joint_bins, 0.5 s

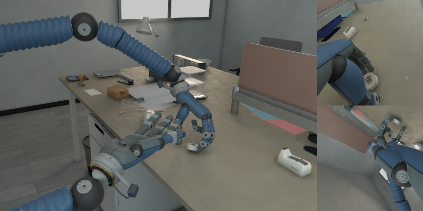R joints 44 5 136 72 145 32 -102, 790 189 334, 17 49 86, 25 82 -52, 45, tips 92 165 119, 46 229 154, 7 244 163, -30 226 162. L joints 106 24 -10 48 -126 46 114, 869 514 36, -7 -28 -96, -98 19 2, 72, tips 26 -26 198, 41 -124 200, 11 -124 199, -18 -65 107. Torso joints 179. Camera 968 -557 625, -21 91 -37, 97 23 2

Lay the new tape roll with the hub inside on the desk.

128 128 128 128 128 128 128 75 128 128 128 128 128 128 128 128 128 128 128 128 130 128 127 130 128 128 129 120 128 128 128 128 128 128 128 128 128 128 128 128 128
